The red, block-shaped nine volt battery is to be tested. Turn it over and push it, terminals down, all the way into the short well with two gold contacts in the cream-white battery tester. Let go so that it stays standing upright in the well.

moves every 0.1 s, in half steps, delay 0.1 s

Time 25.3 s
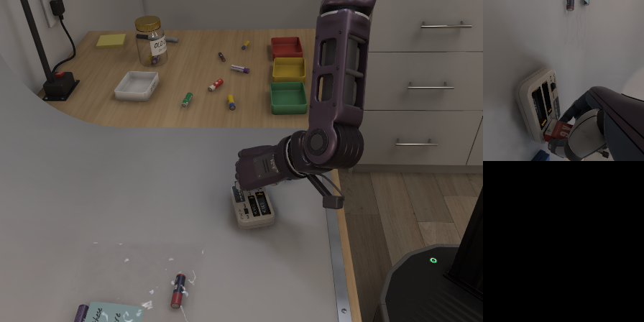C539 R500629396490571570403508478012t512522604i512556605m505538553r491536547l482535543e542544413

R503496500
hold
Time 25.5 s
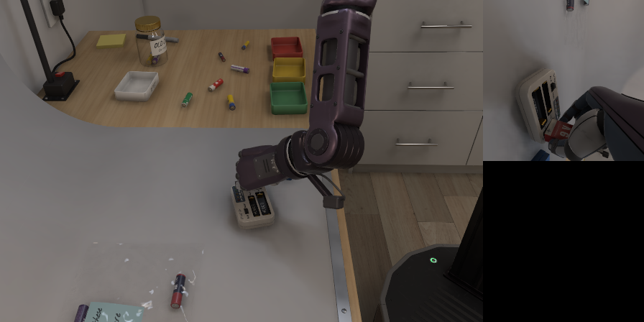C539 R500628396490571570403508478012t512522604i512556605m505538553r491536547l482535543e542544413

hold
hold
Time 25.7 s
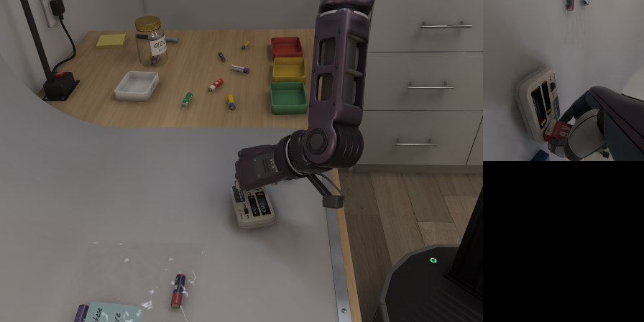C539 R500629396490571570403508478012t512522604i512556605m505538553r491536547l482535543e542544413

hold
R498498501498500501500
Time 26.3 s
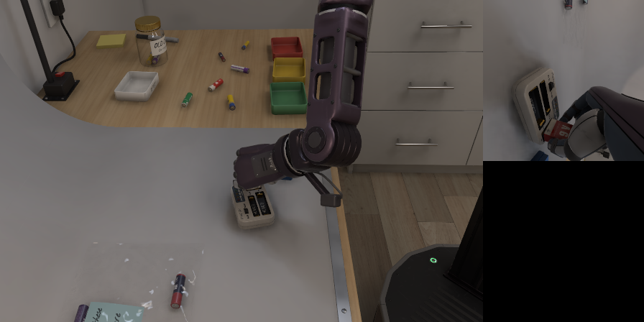C539 R499629396490572569403507478012t513522604i512556605m505538553r491536547l482535543e542544414

R503500500506500508500
R506502498510500510500
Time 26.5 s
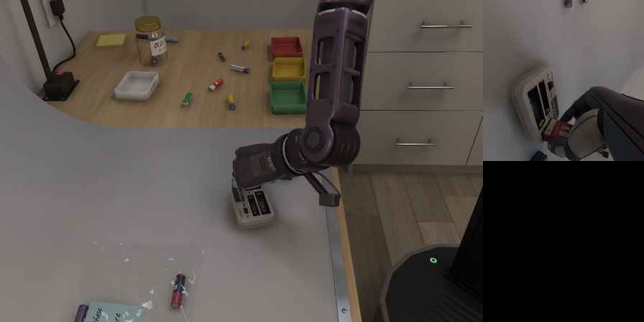C539 R499629397489571570403507478012t513522604i512556605m505538553r491536547l482535543e542544414

R506504495512500511500
R506504495512500511500
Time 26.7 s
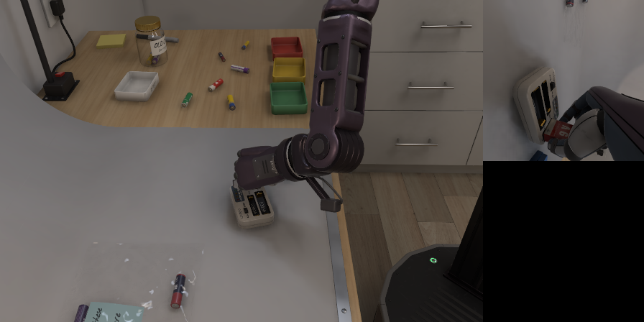C539 R499629396487568572402504479012t513522604i512556605m505538553r491536547l482535543e543545412

R506504495509500511500
R506502498506500508500
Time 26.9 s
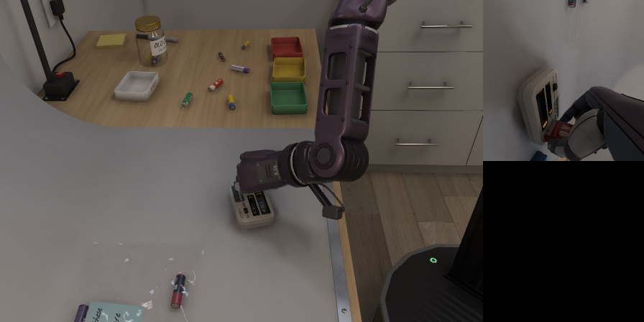C539 R499629396484564575402501479012t513522604i512556605m505538553r491536547l482535543e545547410

R504502499502500503500
R503500500
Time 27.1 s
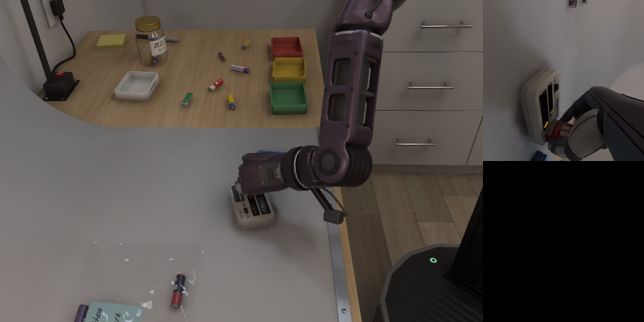C539 R500629396483563576402499479012t512522604i512556605m505538553r491536547l482535543e547549408

hold
hold
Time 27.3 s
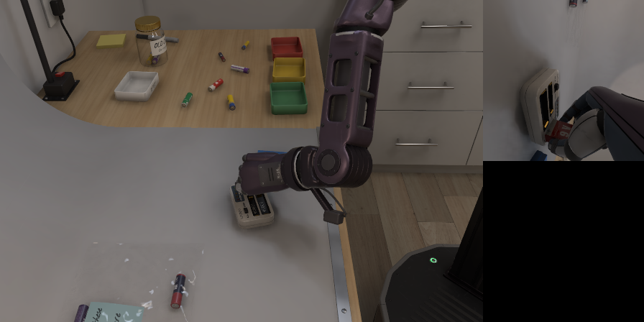C539 R500629396483563576402499479012t512522604i512556605m505538553r491536547l482535543e547549408

Rt501508498i501493498
Rt500501500i500499500
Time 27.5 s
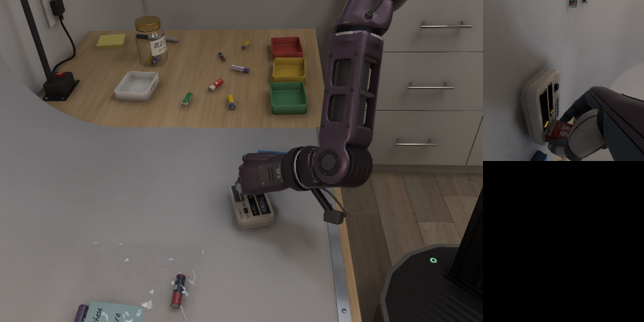C539 R500629396483563576402499479012t512522604i512556605m505538553r491536547l482535543e547549408

R503498500497500500500t500498500i500502500
Rt500496500i500504500
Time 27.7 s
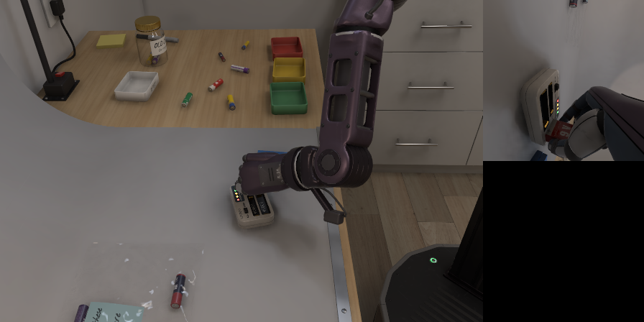C539 R500629396483563576402499479013t512522604i512557606m505538553r491536547l482535543e547549408

R502492496t500489500i500510500m500499502r500500501l500500501
R502486493t501481500i501519500m500500505r501497503l501498504
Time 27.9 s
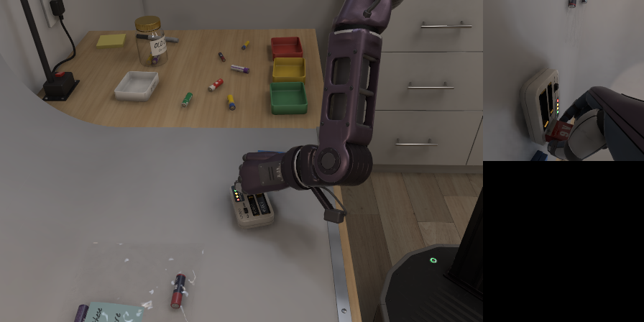C539 R500629396483564575402499479016t512519604i512559605m505538553r491536547l482535543e546548408

R504476489499500498500t501485500i501515500m500500505r500499505l500499503
R506468485497500500500m500500505r500499503l501498505
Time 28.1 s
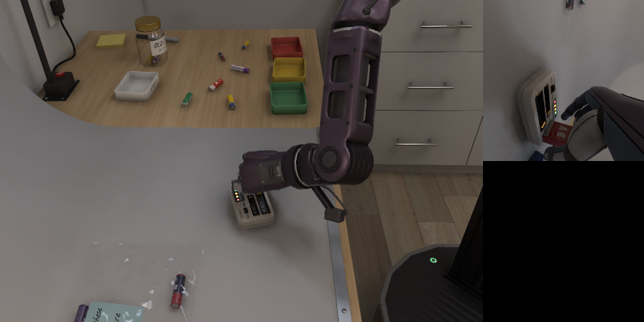C539 R500628395483564575402499479033t512508605i512571606m505537556r492534549l482534545e546548408

R507460479494500499500i500501500m500500505r500500502e480456498
R507454479493500498500m500499504r500500502l501499503e478446492
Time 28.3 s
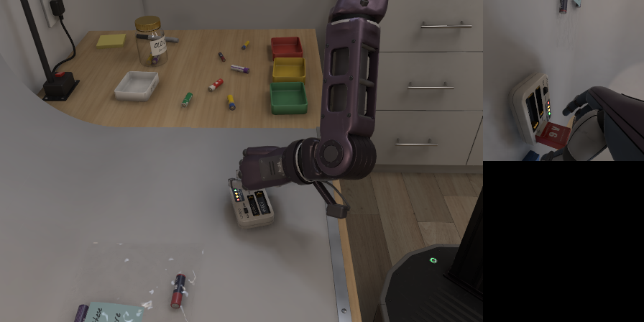C539 R500625393483565574402499479040t513503605i513576606m505537559r491534551l482533547e544545409

R507452479489500496500e475442497
R507452479486502496500r500500502l500500501e476444509
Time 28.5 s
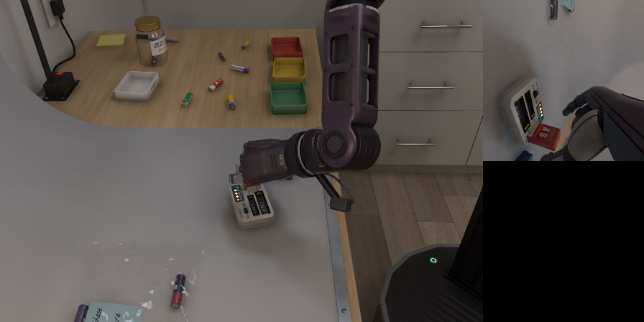C539 R501620391484567572402499478040t513503604i513575606m505537561r492534552l482532549e542540408

R506454482485502497500r500500502l500500501
R505458483485500497500
